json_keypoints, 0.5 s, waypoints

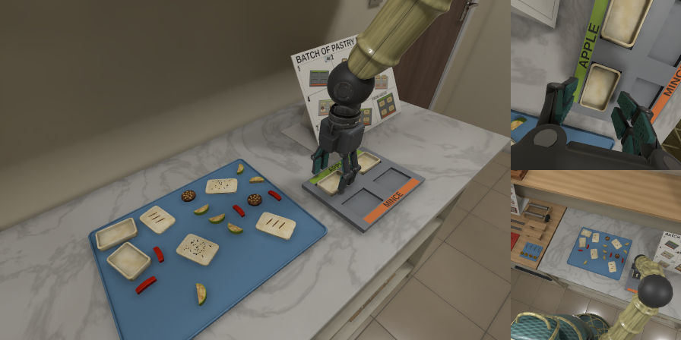R 642 -250 55, 1 1 -100, -100 -8 -1, 68. Base. Camera 333 173 499, 64 -41 -65, -57 -82 -6
{"arm": {"points": [641.5, -251.2, 174.5, 686.4, -246.9, 54.8, 598.3, -253.8, 54.2]}, "base": [0.0, 0.0, 0.000]}

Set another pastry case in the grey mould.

{"arm": {"points": [670.9, -105.1, 187.9, 707.2, -78.9, 68.1, 635.5, -130.5, 67.7]}, "base": [0.1, 0.0, 0.000]}
